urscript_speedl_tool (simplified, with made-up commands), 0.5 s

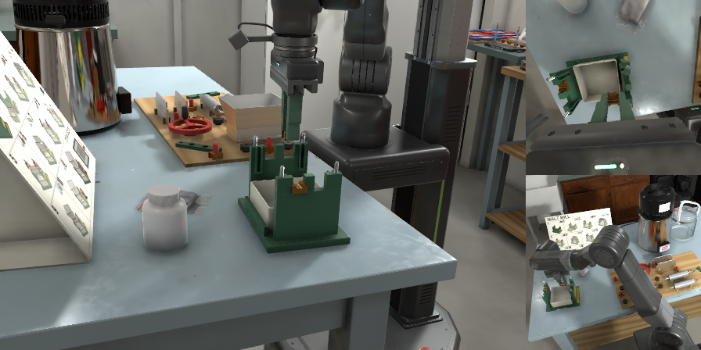R 52 279 918, 0 100 1, -22 -1 97, 19. Base. Camera 1256, 1 36 93, 100 -3 0

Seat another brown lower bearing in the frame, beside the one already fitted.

speedl(in_tool([-0.027, -0.193, 0.009, 0.01, 0.00, -0.08]), a=5)
rq_move(255)
set_base([0.000, 0.000, 0.000])
